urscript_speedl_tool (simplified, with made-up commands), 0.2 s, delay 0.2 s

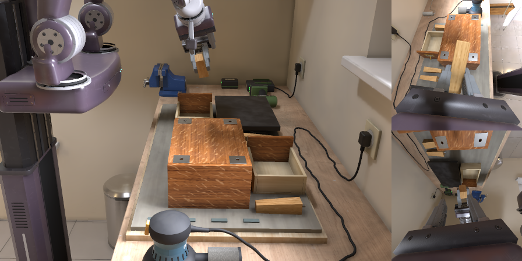R 18 209 1096, 20 70 68, -96 27 1, 50. L 21 299 1214, 15 73 -67, -97 22 2, 29. Base. Camera 589, 0 39 92, 100 -1 0

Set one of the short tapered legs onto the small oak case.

right: speedl(in_tool([0.001, 0.000, -0.001, 0.00, 0.00, 0.00]), a=5)
right: rq_move(120)
left: speedl(in_tool([0.050, -0.027, 0.037, 0.05, 0.10, 0.00]), a=5)
left: rq_move(204)
set_base([0.000, 0.000, 0.00])
